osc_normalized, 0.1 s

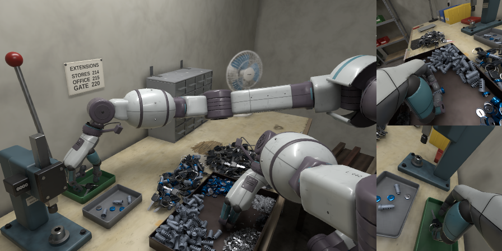R 1015 -315 781, -11 -8 -99, 85 50 -14, 22, tips 21 29 153, 22 88 155, 9 54 92. L 602 -78 751, 17 -21 -96, -71 -71 3, 0, tips 25 -44 132, 27 -73 134, 9 -55 79. Camera 882 465 1290, -25 -89 -38, -97 26 3

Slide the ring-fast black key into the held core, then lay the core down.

[0.000, 0.001, 0.000, 0.000, 0.000, 0.000, 0.60, 0.000, 0.000, 0.000, 0.000, 0.000, 0.000, 0.000, 0.000, 0.000, 0.000, 0.000, 0.000, 0.000, 0.000, 0.000, 1.00, 0.000, 0.000, 0.000, 0.000, 0.000, 0.000, 0.000, 0.000, 0.000]
